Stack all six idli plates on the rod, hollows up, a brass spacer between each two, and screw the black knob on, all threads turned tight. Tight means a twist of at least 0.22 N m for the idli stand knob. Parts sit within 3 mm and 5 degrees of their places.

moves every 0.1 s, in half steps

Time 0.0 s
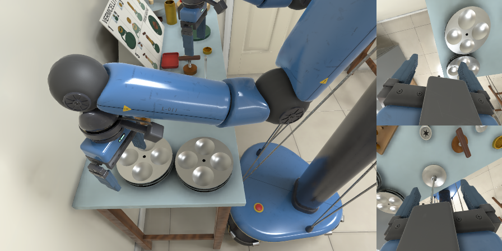C552 R505608415500600500538500593094e581573422 L467608306500600500538500593094e542574319

hold
R494504513501502504500 L500506514504502499500
R483510535504508510483 L500514536510504498496
R475516559507514517500 L502522562518508497500
R468518582512518524466 L505530586523510494489
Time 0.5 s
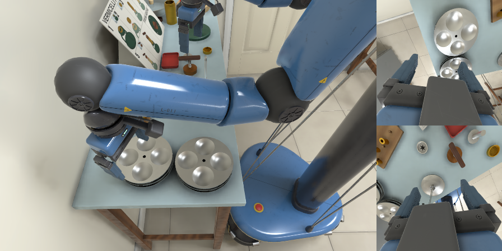C552 R500611424490599504545501589091e582573423 L467612316502599510542490590094e543574320

R469518598514518526500 L511532597527510494500
R472516604515518528460 L515528597529510491485
R476512607517518528473 L521526598529510491500
R485508608518518527477 L525524597529508489492
R491504609520516525500 L531520596528508487500
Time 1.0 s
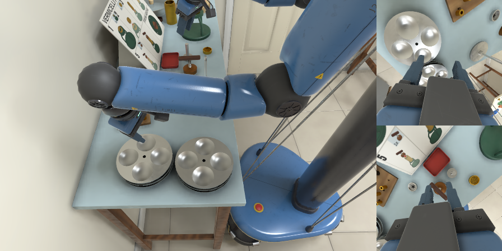C552 R493615454468592522559502581032e589575428 L472620343512593535547463580067e544574324

R497500610522516525500 L535516596530506487493
R501496599522514523500 L539514595530504485500
R505496580517510518500 L543510592528504483496
R505496558514506512500 L547506590527504482500
R506496538511504508500 L550502585529504479500
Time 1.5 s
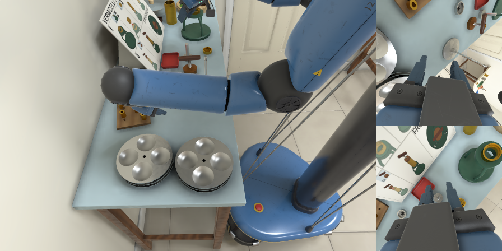C552 R493614475457582538566500575032e594576429 L482623367526579555544439566056e546575327

R505496519 L551500581529502477500
R501498508502502502500 L553496577527500478500
L547494566523500478500
L538494551518500483500
L528494534512500488500
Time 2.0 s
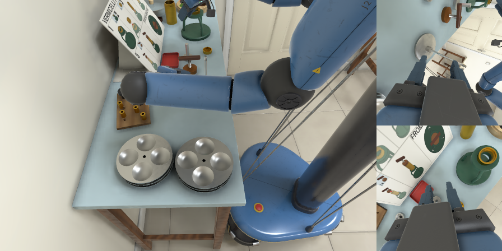C552 R493614478456580541567500574032e595577429 L495622388541557571530418549056e548575329

L520494523509500491500
L510496513505500493500
hold
hold
hold
B499503503
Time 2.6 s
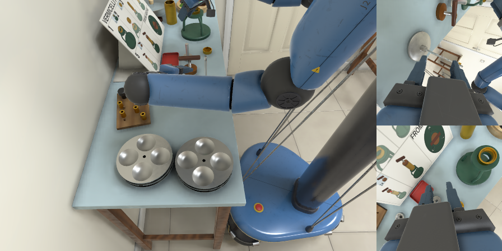C552 R493614477456580541567500574032e595577429 L497622390543553573526415546056e549575330

B498510511
B496520523
R499496492 B493529533
B490537542
B489542548
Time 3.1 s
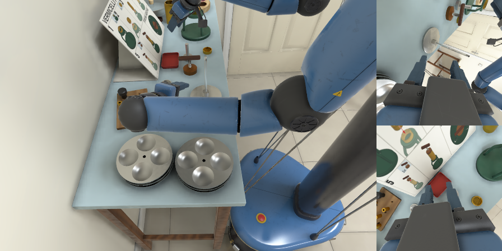C552 R481614454452580536560500580032e587577415 L494622367536553577522415549056e551575311

B488545552
B488546554
B488545553
B488542550
B490538544
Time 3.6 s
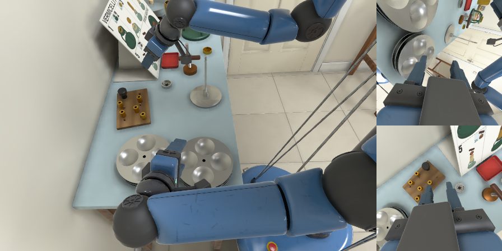C552 R464614399446580526542500591032e576577384 L494622316519553583511415552056e561575274

B492531537
B494523528
B497514517
hold
hold
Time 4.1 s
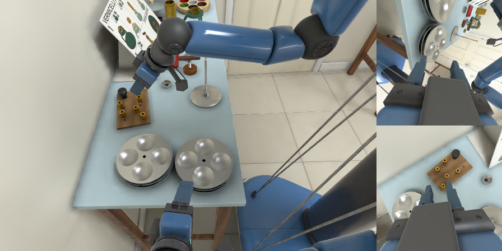C552 R461613373443580521534499594032e573577369 L498622294511552584507415552056e569575259

hold
hold
hold
hold
hold
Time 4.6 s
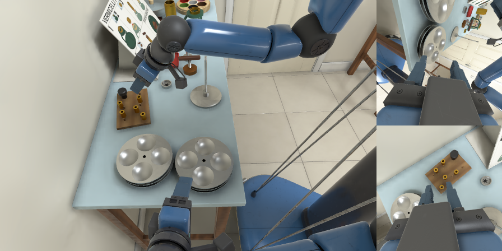C552 R461614375443580521534500594032e573577370 L498622296512553584507415553056e568575260

hold
hold
hold
R500502502 L500502502
R502510498e500512500 L502512498e500512500
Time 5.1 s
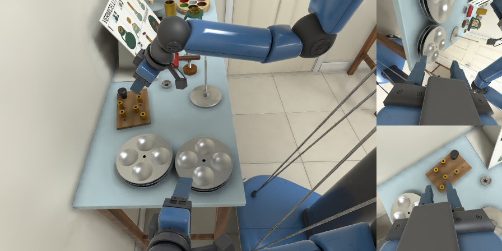C552 R461614375443580521534500594032e573577370 L498622296512553584507415553056e568575259

R502526498e500530500 L502526498e500530500
R500540498e500540500 L500540498e500540500
R498546500e500542500 L498546500e498540500
R498546502e500540500 L498546502e498540500
R500538502e500540500 L500536502e502540500
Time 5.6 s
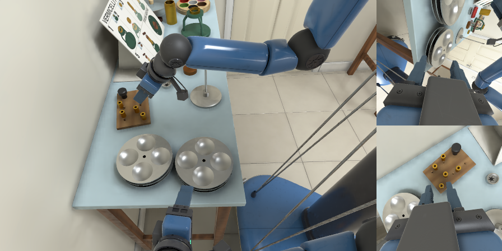C552 R461625375443580521534500594032e573587370 L498633295512553584507415552056e568585259

R502520500e500532500 L502520500e502532500
hold
hold
hold
hold
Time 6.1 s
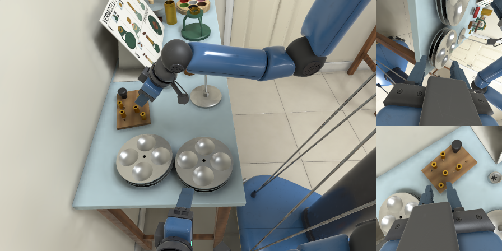C552 R461628375443580521534500594032e573590370 L498636295512553584507415552056e568589259

hold
L507500517500506500500
L516500536500510500500
L519500544500512500500
L519500542500512500500
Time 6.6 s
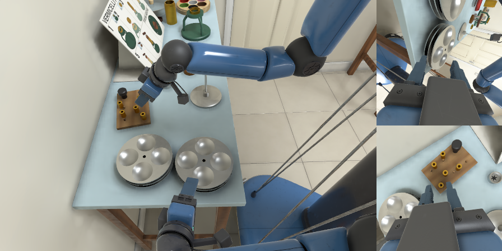C552 R461628375443580521534500594032e573590370 L501636303518553583511415552056e568589261

L515500532500510500500
L511500520500506500500
L506500509
hold
hold
R500500500
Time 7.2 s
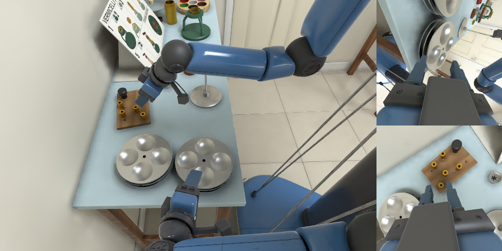C552 R461628375443580521534500594032e573590370 L503636307521553582513415552056e569589262

hold
L501508504
L504522510
L504526514
L504520514
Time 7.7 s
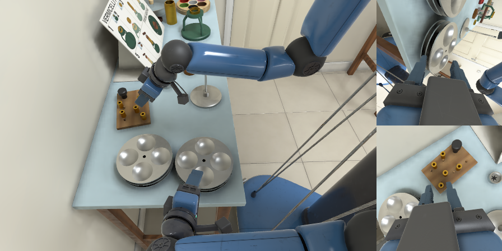C552 R461628375443580521534500594032e573590370 L503640309521553582513415551056e568589263

L504512514
L504506514
L504500514
L504498512
L504494510508500499500
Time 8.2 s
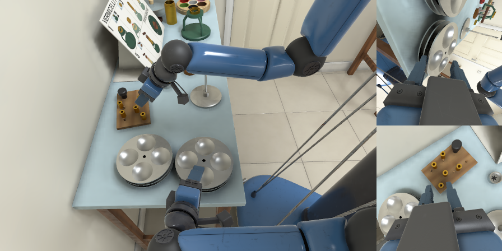C552 R461628375443580521534500594032e573590370 L504641313521552582513415551056e569589263

L501486508519500495500
L501478508527500494500
L501476508531500493500
L503478508531500491500
L503478508531500491500
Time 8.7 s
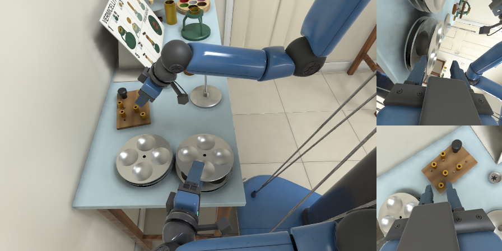C552 R461628375443580521534500594032e573590370 L505635315524527593507404526056e565588262

L503482508523500494460
L503492508512500496460
L501498508500502500460
L504500512488502504460
L504500512483500505464
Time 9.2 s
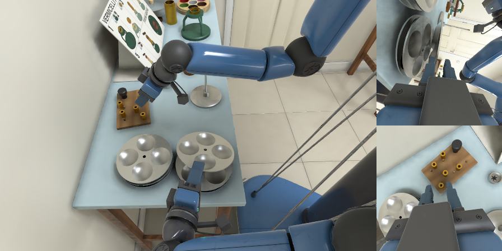C552 R461628375443580521534500594032e573590370 L505634317525522594506403522022e564588263

L504500512483498505500
L504498510485500504500
L503498508486500504500
L503500506490500502500
L501500504
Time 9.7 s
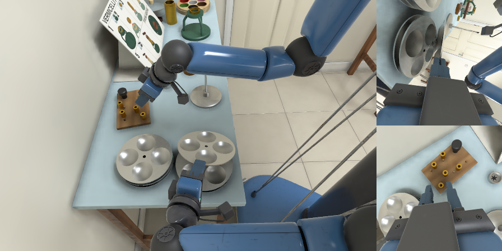C552 R461628375443580521534500594032e573590370 L506634320524537590509407536002e569589264

L501494504
L501484504
L502482502
L502490500
L502496500
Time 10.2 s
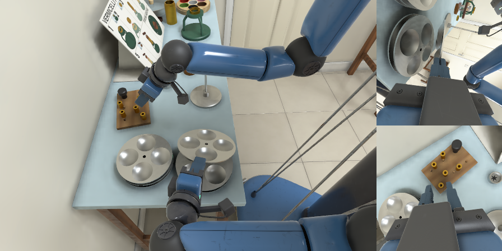C552 R461628375443580521534500594032e573590370 L506631321524537590509407536002e570590264

hold
hold
R515482504499504494500 L502476512504498499500
R532462507498508490500 L507452529508494499500
R542444508498512488500 L517438554516488499500
R550430508496512488500 L524432575524482498500
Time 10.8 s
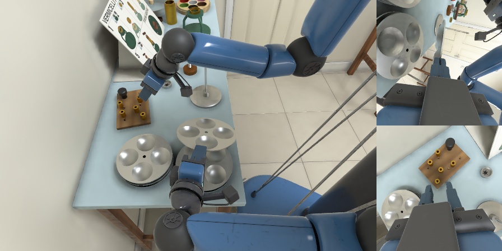C552 R466621376450583523539498592032e573591370 L507623327519531593507405530002e575591265

R548418507495512493500 L528430585530478497500
R543416503495510497500 L528430587530478497500
R535414503495508505500 L524432587528478498500
R529416502495506509500 L520438588526478498500
R522428501498504511500 L515448595522480499500
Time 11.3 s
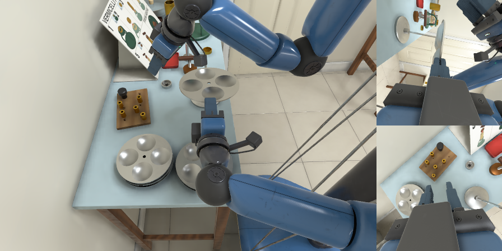C552 R478597377451584523546503589032e574591370 L514604352499506600502400506002e588592264

R514440500498504511500 L510462600516480499500
R508458501497502509500 L506484604510482500500
R504474501499500506500 L504504603506486499500
R500488502501500504500 L503520585502490498500
R500496500 L503530560500492500500
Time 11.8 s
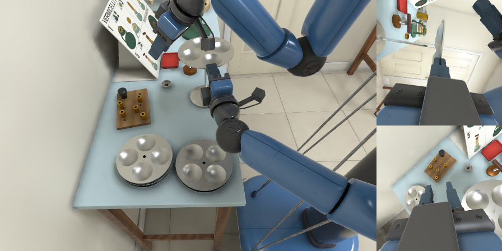C552 R480587378445581522547508588032e573591370 L515601379484498599500400498002e584592268

L503530534
L502526516500498500500
L501514504
hold
L500500500
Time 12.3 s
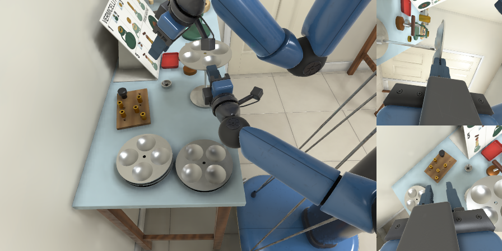C552 R480587377445581522547508588032e574591370 L516607383482498598500400498002e582591271

L500500502500500500500
hold
hold
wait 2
R500498500 L502496498
R500498498
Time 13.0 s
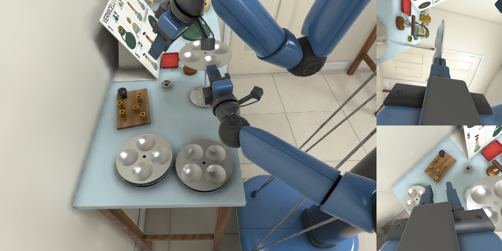C552 R480587378445581522547508588032e573591370 L516607384482498598500400498002e582591271

hold
hold
hold
L500508502504500501500
L501516504506500501500
L501514504
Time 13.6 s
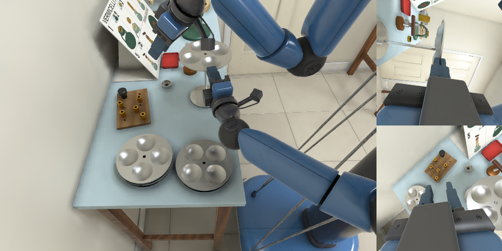C552 R480587377445581522547508588032e573591370 L516609384482496598501400496002e582591272

L502510500
L502512498
L500516498502500500500
L500510500
hold
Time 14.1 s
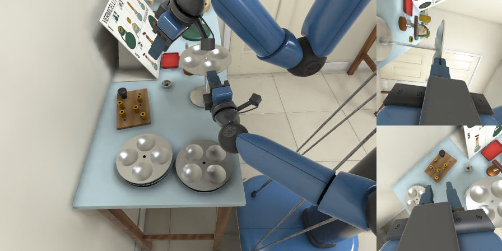C552 R480587377445581522547508588032e573591370 L516612384482495598501400495002e581591273

hold
hold
R498522500501500494500 L500512500496500501500
R492548501502500488500 L500530500492500499500
R486570500502498486500 L500546500489500498500
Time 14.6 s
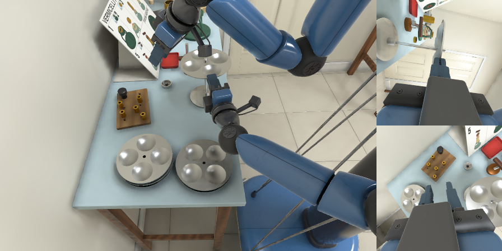C552 R479594377450584523547504588032e573591370 L516617384482500598500400500002e581591273

R482584501502498486500 L500556500486500498500
R478592501504496487500 L500562502484500499500
R474590502505494491500 L500562502483500497500
R472588500503494495500 L500562502483500497500
R467586499504492501500 L498560502484500499500
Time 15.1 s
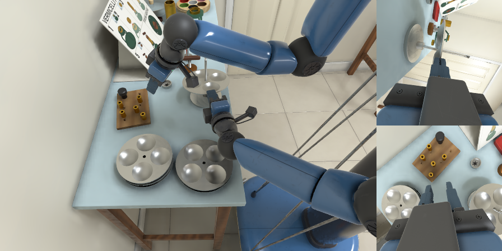C552 R471619377457587524544497590032e573591370 L516634384482516597497401515002e578590276

R463584498503490508500 L500550502488500498500
R463582494502490512500 L500538502492500499500
R466568491502490514500 L500524502
R472550492502490514500 L500512500498500500540
R479534493500492510500 L500504500500500498540
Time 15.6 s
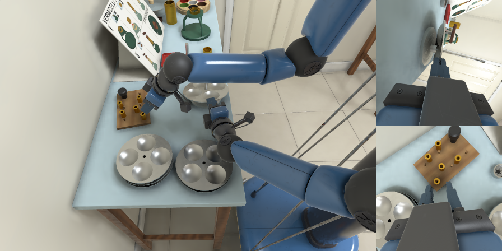C552 R463638376447582522536498593032e574591370 L516642385482521596497402521002e575589279

R485520496499494508500 L500502500500500500540
R493508497 L500500500500500500540
R500502498 L500500500500500500529
hold
hold
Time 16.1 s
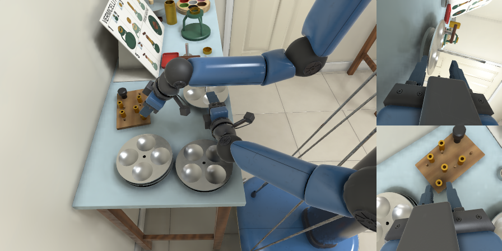C552 R461640375444580520534500594032e574591370 L516642385482521596496402521052e575589279

L501498494
L503498483
L507496467
L509494456
L505494469
